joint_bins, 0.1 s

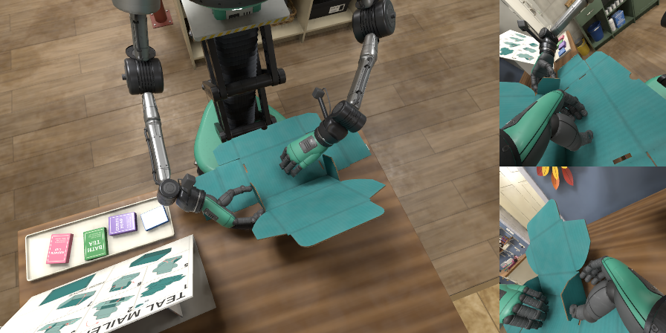R joints 18 16 -3 74 86 -63 -1, 521 -121 852, -16 92 -35, 99 14 -10, 54, tips 14 10 124, 20 79 125, 4 79 125, -12 79 121, -28 81 109. L joints 33 29 -46 94 66 -69 -46, 431 37 818, 0 1 -100, -10 100 1, 29, tips 15 -24 125, 21 -67 125, 4 -68 125, -12 -70 122, -28 -72 109. Torso joints 305. Base. Camera 700 -197 1598, -35 12 -93, 31 95 1

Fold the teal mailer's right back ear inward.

123 127 130 134 128 132 124 89 129 138 126 127 123 127 128 126 127 128 126 128 128 126 128 128 128 128 128 128 128 128 100 128 128 128 128 128 128 128 128 128 128 128 128 128 128 128 128 128 128 128
